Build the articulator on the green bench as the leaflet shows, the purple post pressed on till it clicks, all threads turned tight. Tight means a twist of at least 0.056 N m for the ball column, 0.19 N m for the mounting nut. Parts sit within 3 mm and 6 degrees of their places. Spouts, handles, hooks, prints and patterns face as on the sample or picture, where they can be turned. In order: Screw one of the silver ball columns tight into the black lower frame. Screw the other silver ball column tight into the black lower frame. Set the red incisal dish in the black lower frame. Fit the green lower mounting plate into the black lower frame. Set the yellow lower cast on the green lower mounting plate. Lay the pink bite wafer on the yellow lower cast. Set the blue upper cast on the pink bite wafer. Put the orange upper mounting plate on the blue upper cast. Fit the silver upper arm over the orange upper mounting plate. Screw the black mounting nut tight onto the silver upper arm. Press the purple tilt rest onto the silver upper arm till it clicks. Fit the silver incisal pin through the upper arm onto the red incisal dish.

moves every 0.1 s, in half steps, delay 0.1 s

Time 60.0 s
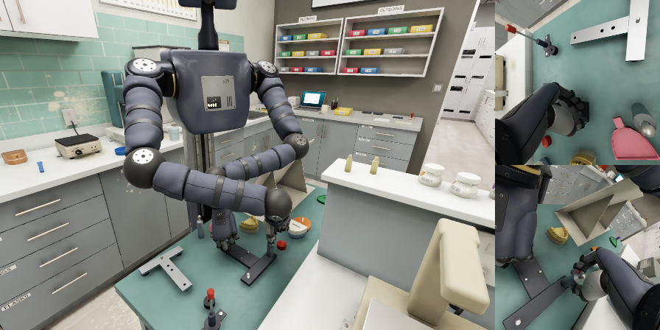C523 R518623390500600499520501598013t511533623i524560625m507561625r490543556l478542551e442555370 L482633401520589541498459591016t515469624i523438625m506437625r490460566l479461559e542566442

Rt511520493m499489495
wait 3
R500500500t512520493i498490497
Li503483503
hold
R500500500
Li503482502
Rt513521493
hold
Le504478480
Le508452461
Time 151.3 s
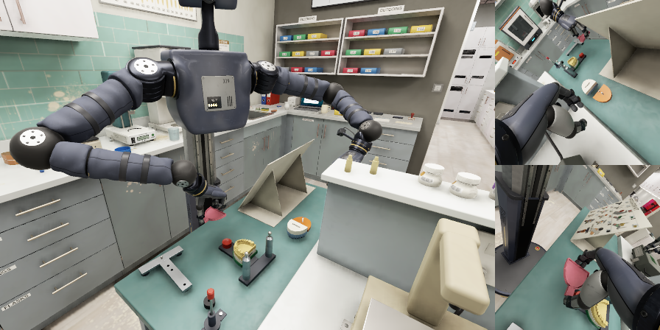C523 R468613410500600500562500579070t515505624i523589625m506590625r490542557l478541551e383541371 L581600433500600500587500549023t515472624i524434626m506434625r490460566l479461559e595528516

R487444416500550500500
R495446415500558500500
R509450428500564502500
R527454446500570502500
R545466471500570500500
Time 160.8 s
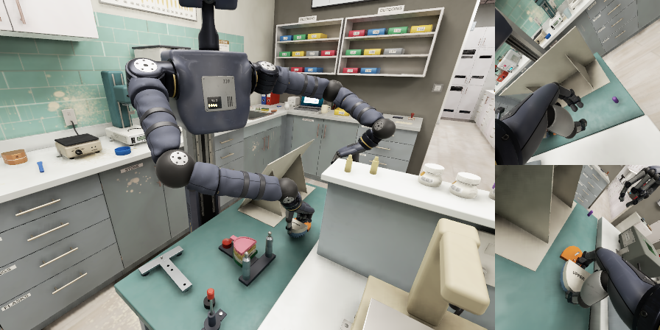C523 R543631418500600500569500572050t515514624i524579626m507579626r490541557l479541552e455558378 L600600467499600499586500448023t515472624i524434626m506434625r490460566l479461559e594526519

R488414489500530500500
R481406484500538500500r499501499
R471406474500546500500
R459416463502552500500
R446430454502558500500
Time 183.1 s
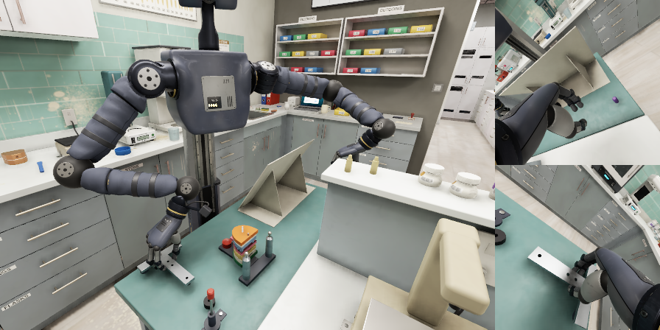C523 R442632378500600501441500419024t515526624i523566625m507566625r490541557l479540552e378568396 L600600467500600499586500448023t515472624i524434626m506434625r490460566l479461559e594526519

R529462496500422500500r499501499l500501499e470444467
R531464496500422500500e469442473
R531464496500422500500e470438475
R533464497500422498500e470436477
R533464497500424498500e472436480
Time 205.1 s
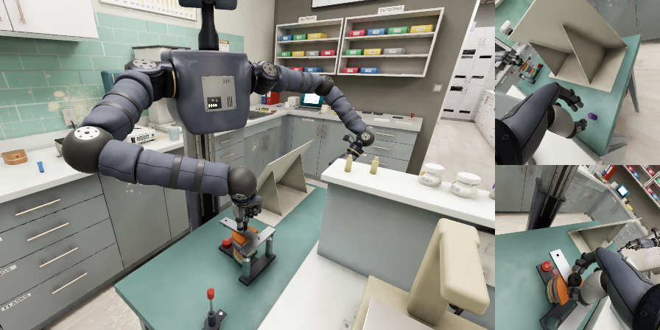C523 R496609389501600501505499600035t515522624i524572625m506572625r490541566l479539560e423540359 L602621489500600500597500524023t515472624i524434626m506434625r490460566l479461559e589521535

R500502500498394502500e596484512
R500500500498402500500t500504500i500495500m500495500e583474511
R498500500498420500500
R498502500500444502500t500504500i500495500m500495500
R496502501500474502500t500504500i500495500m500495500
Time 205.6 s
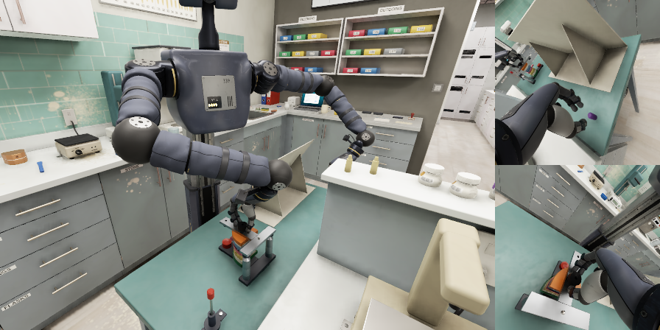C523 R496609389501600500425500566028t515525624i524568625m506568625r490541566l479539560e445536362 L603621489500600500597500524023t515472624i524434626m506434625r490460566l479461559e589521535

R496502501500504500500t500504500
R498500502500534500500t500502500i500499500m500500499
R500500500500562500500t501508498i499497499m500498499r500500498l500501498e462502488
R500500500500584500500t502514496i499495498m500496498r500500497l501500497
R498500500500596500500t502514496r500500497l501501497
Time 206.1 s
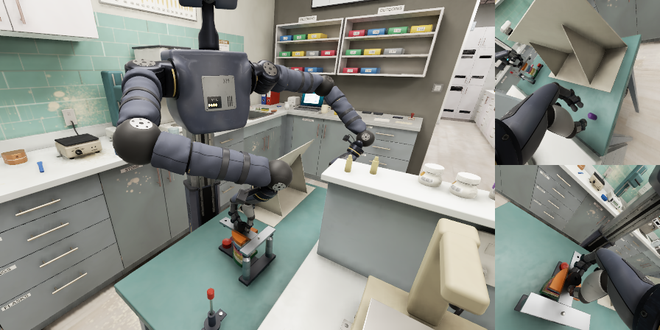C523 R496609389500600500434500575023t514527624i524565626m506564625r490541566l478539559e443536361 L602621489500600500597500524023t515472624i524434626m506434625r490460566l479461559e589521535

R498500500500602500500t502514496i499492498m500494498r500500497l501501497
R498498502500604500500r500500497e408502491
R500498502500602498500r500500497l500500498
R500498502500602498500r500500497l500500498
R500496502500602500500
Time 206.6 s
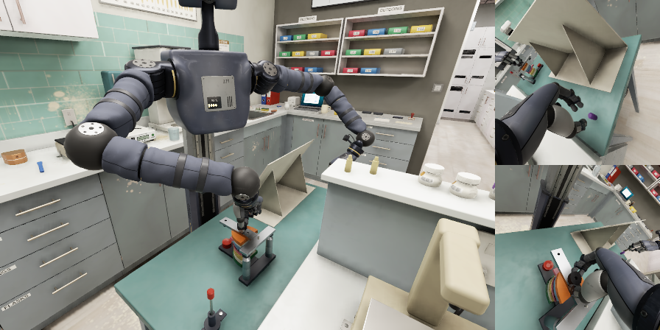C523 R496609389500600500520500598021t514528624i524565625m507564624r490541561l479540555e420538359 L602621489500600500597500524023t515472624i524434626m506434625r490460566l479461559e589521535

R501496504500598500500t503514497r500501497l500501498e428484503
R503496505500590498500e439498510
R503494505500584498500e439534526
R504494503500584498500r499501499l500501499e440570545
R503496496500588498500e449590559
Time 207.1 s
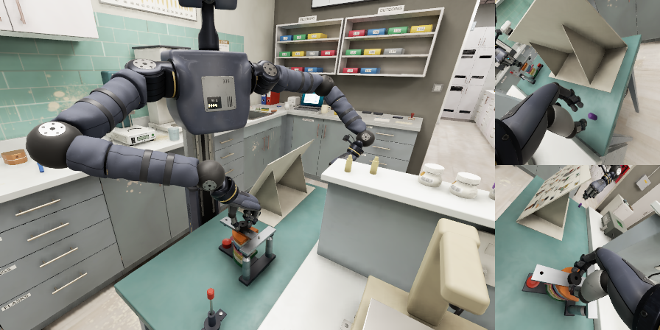C523 R496609390499600500588501548021t514528624i524565625m507564625r490541557l478541552e402540362 L602621489500600501597500524023t515472624i524434626m506434625r490460566l479461559e589521535

R501498494498594498500e464592564
R499498494498598500500t503514496r500501499l500500499
R499498496498602500500
R498498498498604500500
R498498502496604499500
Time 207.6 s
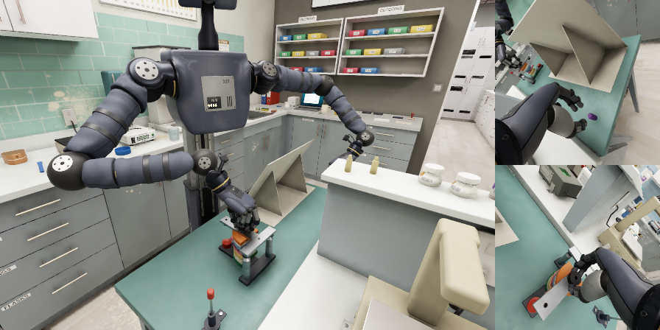C523 R496609389499600501593501465021t515528624i524565626m507564625r490543556l478542551e395562377 L602621489500600500597500524023t515472624i524434626m506434625r490460566l479461559e589521535

R498500502496604499500
R500500502498592500500
R500500502498576500500e566546548
R500500500498550500500
R500500498500522502500
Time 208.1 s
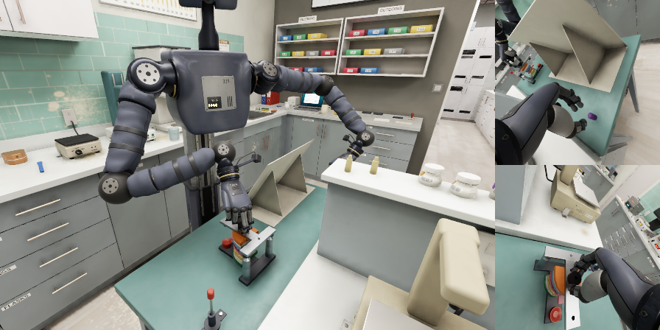C523 R496609389500600500534500406021t515528624i524565626m507563625r490543556l478542551e410580393 L602621489500600500597500524023t515472624i524434626m506434625r490460566l479461559e589521535

R500500498t502511497m499496499
R500500498t502509498i499494498
Rm500497499
hold
hold
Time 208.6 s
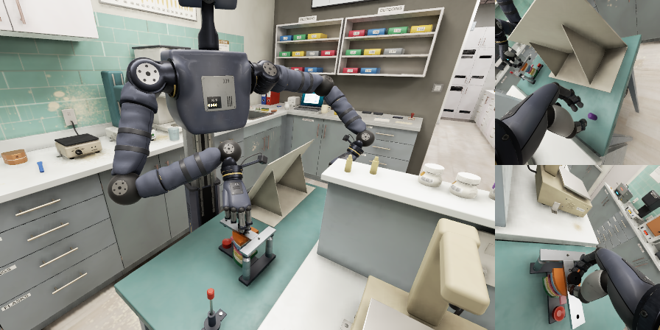C523 R496609389500600500525500403021t516527624i524565625m506563625r490543556l478542551e413581394 L602621489500600500597500524023t515472624i524434626m506434625r490460566l479461559e589521535

hold
hold
R500500498
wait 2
Rt501507498i499496499m500498499
Rt500502500i500499500m500499500
Rt500499500i500501500m500501500
Rt500498500i500502500m500503500
Rt500497500i500504500m500504500
Rt500496500i500505500m500506500
Ri500504500m500506500r500498503l500499501
Rr500498506l501498505
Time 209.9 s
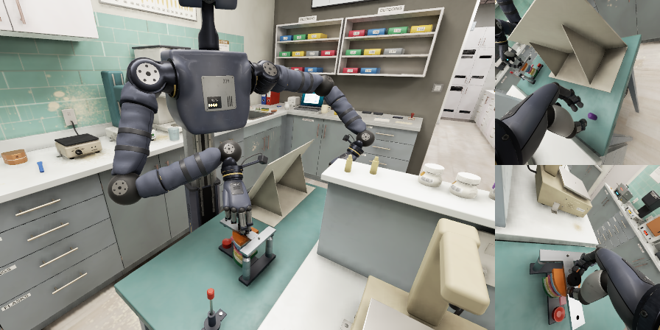C523 R496609389500600500525500403032t515522625i524570625m506569625r490543556l478542551e414581394 L602621489500600500597500524023t515472624i524434626m506434625r490460566l479461559e589521535

Ri500501500m500502501r500499504l501499504
Rr500500502l500500504
Rr500500502l500499504
Rl501499504
R500500500500494500500t500501500r500500502
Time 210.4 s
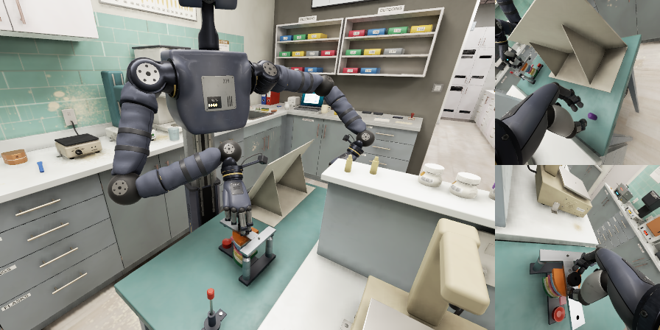C523 R496609389500600500525500403035t515521625i524571625m507572626r490541562l478539557e414581394 L602621489500600500597500524023t515472624i524434626m506434625r490460566l479461559e589521535

R500500502500472498500r500500502
R498500502500446498500r500500502l500500501
R498498500500422500500r500500502
R498498500500404500500e427428436
R498498498500398498500
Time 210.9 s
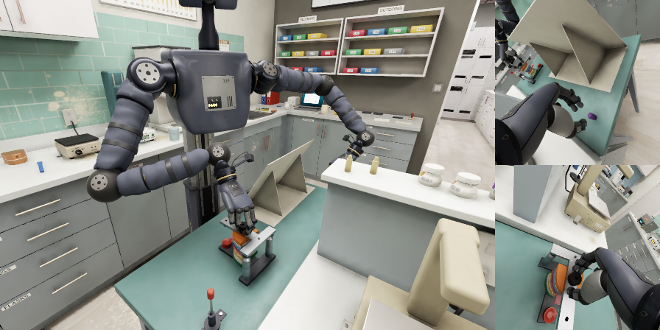C523 R496609389499600500565500424034t515522625i524571625m507572626r490541565l479539560e404575388 L602621489500600500597500524023t515472624i524434626m506434625r490460566l479461559e589521535

R499496496500398498500
R503496496502400498500
R505496495502404500500
R505496497500408498500e515428446
R504498501502408498500e535420442
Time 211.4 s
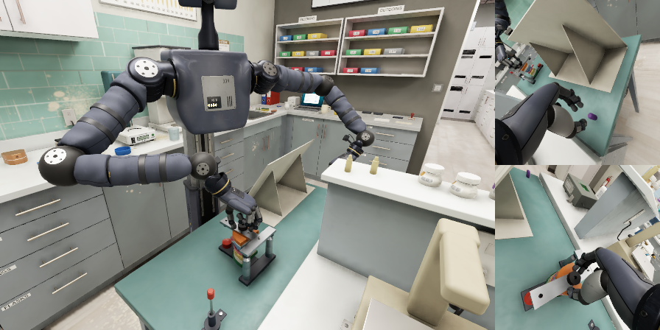C523 R496609388499600500600501506034t515522625i524571625m507572626r490541565l479539560e394555372 L602621489500600500597500524023t515472624i524434626m506434625r490460566l479461559e589521535

R502498500502412498500e549428449
R502498500500416498500
R501500504500416500500
R499500504502408500500
R498500502500400500500
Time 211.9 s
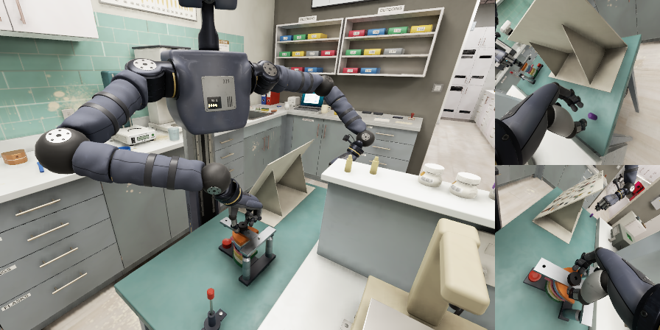C523 R496609389500600500564500577034t515522625i524571625m507572626r490541565l479539560e405542362 L602621489500600500597500524023t515472624i524434626m506434625r490460566l479461559e589521535

R498502500500396500500
R500502498500396500500e597496498
R500500498500396500500
R500500500500396502500
R500502500498396502500e592488511
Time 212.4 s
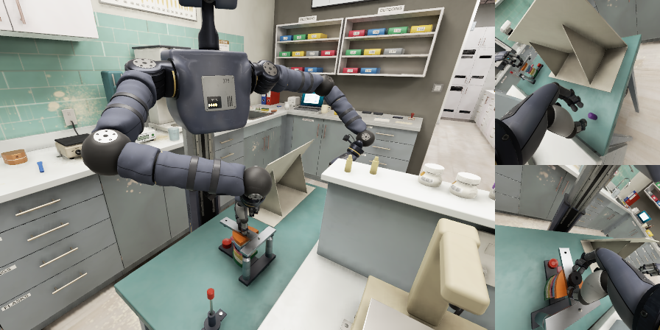C523 R496609389501600501474499597034t515522625i524571625m507572626r490541565l479539560e428542361 L603621489500600500597500524023t515472624i524434626m506434625r490460566l479461559e589521535

R500502498498400500500t500506500i500495500m500494500
R498502500498416502500
R498502502498436502500t500506500i500495500m500494500
R500500500500464500500t500501500i500499500m500499500
R500500500500494500500t500506498i499498499m500497498l500500499
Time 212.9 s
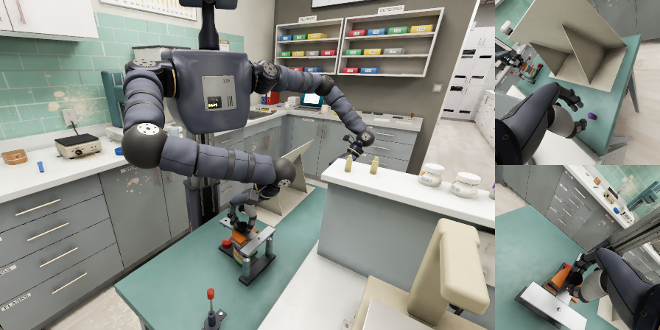C523 R496609389500600500415500552025t516527625i524566626m507566626r490541565l479539560e447539364 L603621489500600500597500524023t515472624i524434626m506434625r490460566l479461559e589521535

R498500500500528500500t500512496i499495498m500494497r500500497l501500497e487500495
R498500500500556500500t500515496i499494498m499493497
R498500498500580500500r500500497l501501497
R498498500500596500500t501511497r500500497l501500498e430512485
R498498500500602500500t502509498i500496500m500494499l500500498
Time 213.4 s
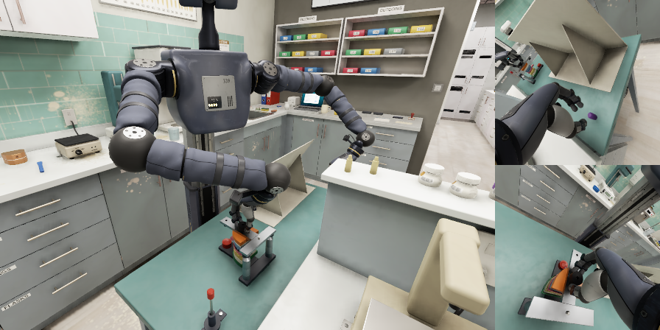C523 R496609389499600500446500584022t515529624i523566625m506566625r490541562l479540556e441541362 L603621489500600500597500524023t515472624i524434626m506434625r490460566l479461559e589521535

R500498500500604498500t502511497i499495499m500494498r500500497l500500498
R500498500500604498500t502512497m500493498l500500498e403504496
R500498500500604500500t501513496i499494498m500493497r500501497l500501498
R500498500500602500500l500501498
R500498502500602498500r500501498
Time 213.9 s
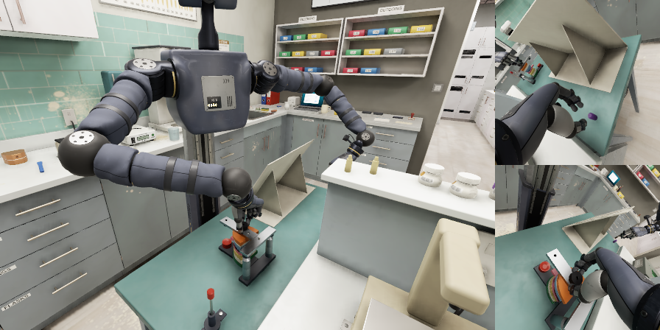C523 R496609389499600500538500592022t515529624i523566625m506566625r490541558l479540553e417542361 L602621489500600500597500524023t515472624i524434626m506434625r490460566l479461559e589521535

R502496502498596498500r500501498l500501499
R503494505498588498500e440504514
R504496503500588498500e444540533
R504496499502590498500e449580559
R501498494500594500500e461590568
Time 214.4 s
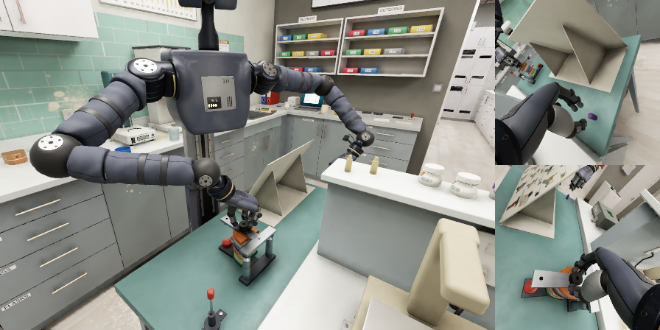C523 R496609389500600500595500531022t515528624i524565625m506566625r490542556l478541551e398546366 L602621489500600501597500524023t515472624i524434626m506434625r490460566l479461559e589521535

R499500494500598500500
R499500494498602500500
R499502496498604500500
R498502500498604500500
R498502502500604502500
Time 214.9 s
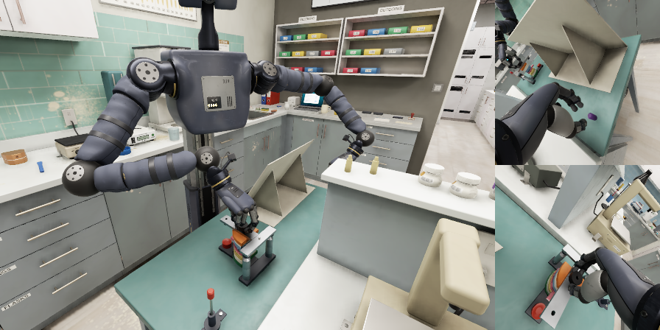C523 R496609389501600501582500443022t516529624i524566625m506565625r490542556l478541551e395567382 L602621489500600500597500524023t515472624i524434626m506434625r490460566l479461559e589521535

R498504502500596502500
R500504502500580502500e573550554
R500504502500556502500
R500504500500528502500
R500504498t500512497r499501500l500501499
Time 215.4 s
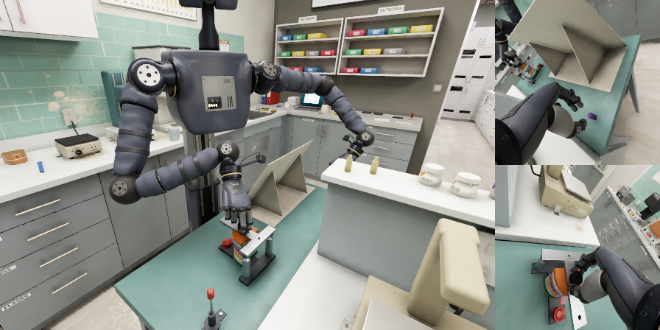C523 R496609389501600500526500403022t516529624i524566625m506565625r490542556l478541551e412583398 L603621489500600500597500524023t515472624i524434626m506434625r490460566l479461559e589521535

hold
hold
hold
Rt500507498i500497499m500497499
Rt500501500i500499500m500499500
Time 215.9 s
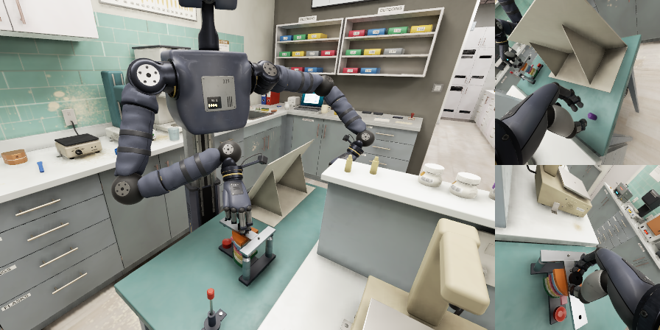C523 R496609389501600500524500403022t515528624i524565625m506565625r490543556l478542551e413584399 L602621489500600500597500524023t515472624i524434626m506434625r490460566l479461559e589521535

Rt500499500i500502500m500502500
Rt500498500i500503500m500503500
Rt500497500i500505500m500504500
Ri500503500
Rm500502500
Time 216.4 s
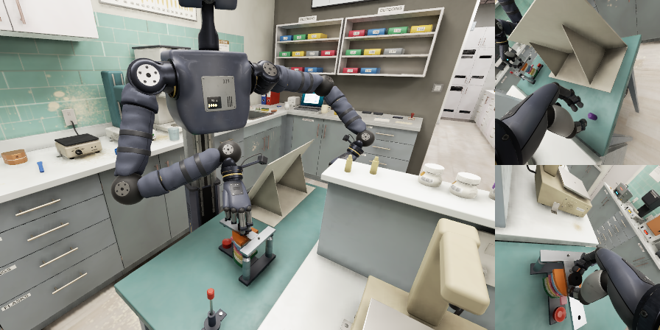C523 R496609389500600500524500403030t515524624i524570625m506569625r490543556l478542551e413584398 L602621489500600500597500524023t515472624i524434626m506434625r490460566l479461559e589521535

Rt500499500i500501500m500502500r500498503l500500503
Rt500499500r501497504l501498505
Rt500499500r500500505l501497506
R500500500500488500500t500499500m500501500r500500503l500499503
R500500502500464502500r500500502l500500502
R499500504498438502500t500499500i500501500r500500502l500500502
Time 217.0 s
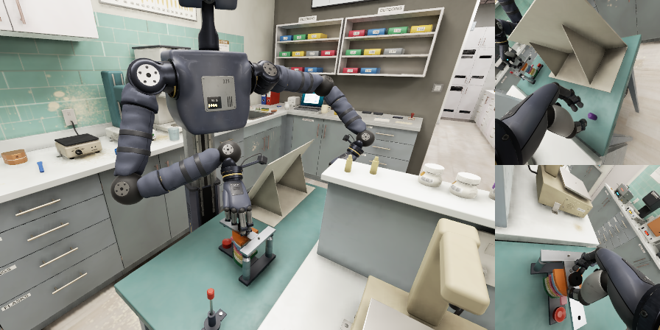C523 R496610389500600500528500404033t515523624i524571625m506571625r490541561l478540556e412583398 L602621489500600500597500524023t515472624i524434626m506434625r490460566l479461559e589521535

R498498502500416500500r500500502e429444440
R496498499502402500500r500500502
R496496497502398498500r500500502l501500501
R501496496502398498500r500500502
R503498495500400498500l501499501
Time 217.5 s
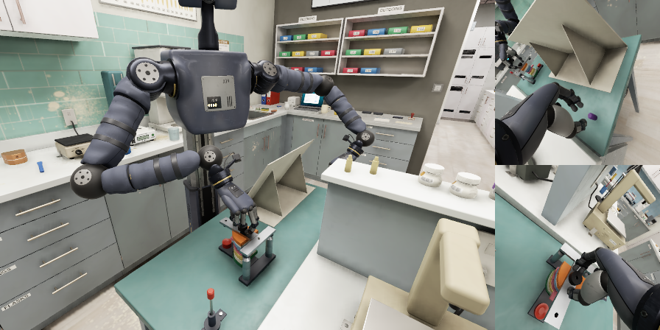C523 R496609389499600499587501450035t515522624i524572625m506572625r490541564l478540559e396569383 L602621489500600500597500524023t515472624i524434626m506434625r490460566l479461559e589521535

R505498495500402498500r500499501
R504498499502404498500e518426441
R504496503502406498500e542418435
R502498502502408498500
R502500502502410500500e557470469
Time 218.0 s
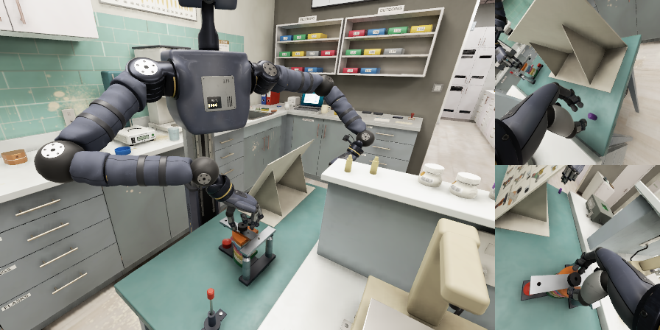C523 R496609389500600499593500538035t515522624i524572625m506572625r490540566l479539560e398548367 L602621489500600500597500524023t515472624i524434626m506434625r490460566l479461559e589521535

R499500504502406500500
R498500502500400500500
R498502502500396500500
R500502498500396500500
R500502498500398500500e598492498
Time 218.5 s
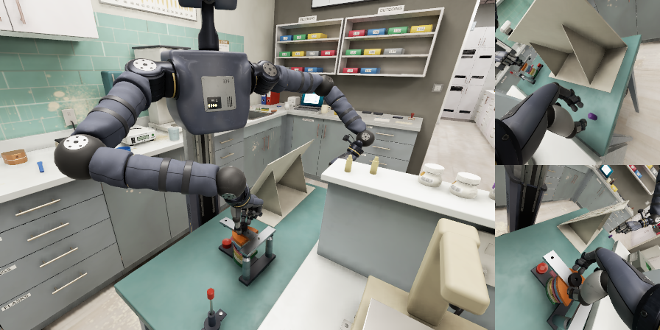C523 R496609389501600500528500596035t515522624i524572625m506572625r490540566l479539560e416545362 L602621489500600500597500524023t515472624i524434626m506434625r490460566l479461559e589521535

R500500500500398502500
R500500500500396502500
R500500500500398500500t500502500i500499500m500498500e585486512
R500500500498410500500t500504500i500491500m500496500
R500502500498428500500t500504500m500496500
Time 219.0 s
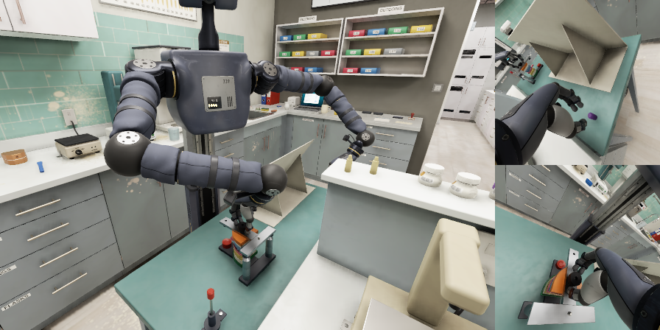C523 R496609389500600501438499579034t515522624i524572625m506571625r490540566l479539560e440543363 L603621489500600500597500524023t515472624i524434626m506434625r490460566l479461559e589521535

R498502500498456502500t500504500i500496500m500496500
Rt500499500i500501500m500496500
R498502500500518500500m500496500
R500502500500548500500t500504499i499498500m500500499
R498500498500574500500t501511498i499494499m500498499r500500498l500500498e453506488
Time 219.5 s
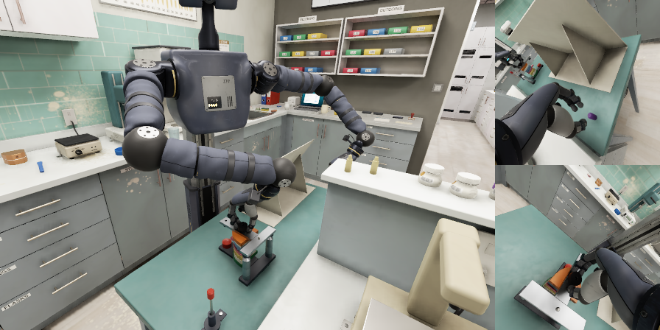C523 R496610389500600500418500557026t515525624i524566625m506565625r490540566l479539560e446541364 L603621489500600500597500524023t515472624i524434626m506434625r490460566l479461559e589521535

R498498498500592500500t501511498r500500497
R498498500500600498500t502510498i499494499m500497499r500500497l501500497
R498498500500604498500t502511497i499493498m500496498r500500497
R498498500500604500500t502512497i499492498m500495498r500500497l501501497e405508497
R498498502500604500500r500500497
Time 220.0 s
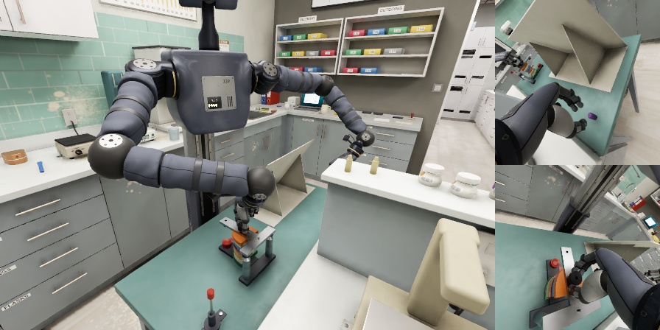C523 R496610389500600500486500599023t514527624i524565626m506565624r490540562l479539557e427545362 L602621489500600500597500524023t515472624i524434626m506434625r490460566l479461559e589521535

R500496502500604498500r500500497l500500498
R500496502500602498500r500501497l500500498e411494508
R499496504500600498500
R501496506500596498500e430514522
R503496505500594498500r500501498l500501498e437554546
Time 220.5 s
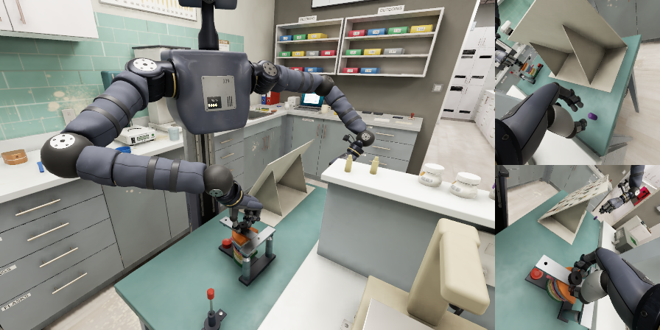C523 R496609389499600500573501569022t514527624i524565625m506565624r490541558l479540553e404544363 L602621489500600500597500524023t515472624i524434626m506434625r490460566l479461559e589521535

R504496501500596498500e447586569
R501496496498600498500e463586572
R499496494498602500500t503512497r499502499l500501499
R499496496498604500500
R498498500498604500500
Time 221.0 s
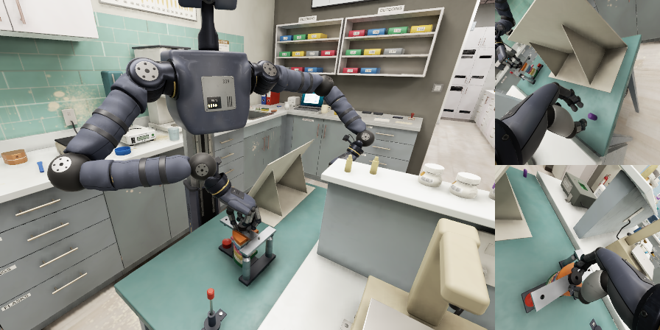C523 R496609389499600501599501486022t515527624i524565625m506565624r490542556l478541551e393562379 L602621489500600500597500524023t515472624i524434626m506434625r490460566l479461559e589521535

R498500502496606499500
R499500504496606499500
R499500504498596500500
R502500502498578500500
R502500500498552502500
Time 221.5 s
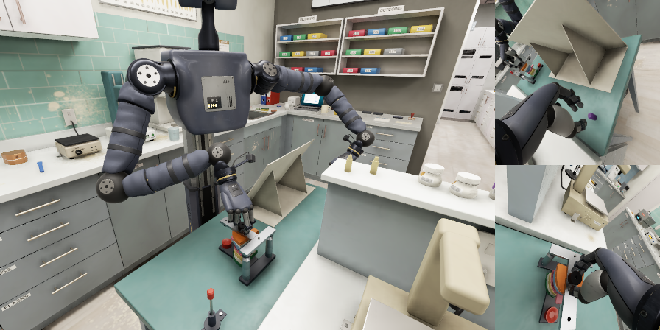C523 R496610389500600500547500412022t515527624i524565626m506564624r490543556l478542551e406583398 L602621489500600500597500524023t515472624i524434626m506434625r490460566l479461559e589521535

R502500498500524502500
hold
R500500498500502500500
hold
hold
